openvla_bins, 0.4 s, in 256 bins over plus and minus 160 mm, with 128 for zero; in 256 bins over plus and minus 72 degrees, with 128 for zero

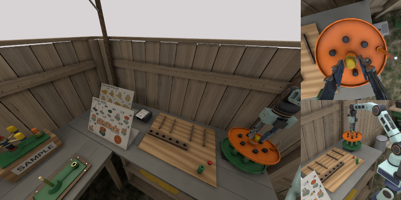R 621 213 581, 0 82 57, 91 23 -35, 41. Base. Camera 728, 0 -82 -57

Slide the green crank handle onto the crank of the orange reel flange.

115 114 104 128 128 128 82 128 128 128
